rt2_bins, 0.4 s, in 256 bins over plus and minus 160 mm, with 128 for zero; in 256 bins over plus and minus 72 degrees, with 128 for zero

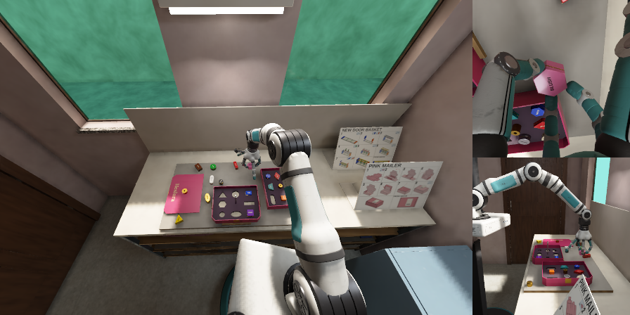R 670 236 104, 1 0 -100, 61 -79 0, 40, tips 0 -27 147, 106 -34 135, 17 23 147, -16 22 147, -106 -34 135. Base. Camera 20 203 921, 64 13 -76, 20 -98 0

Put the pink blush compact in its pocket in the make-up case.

0 42 169 128 128 128 170 215 128 128 128 128 128 128 128 128 128 128 128 128 128 128 128 128 128 128
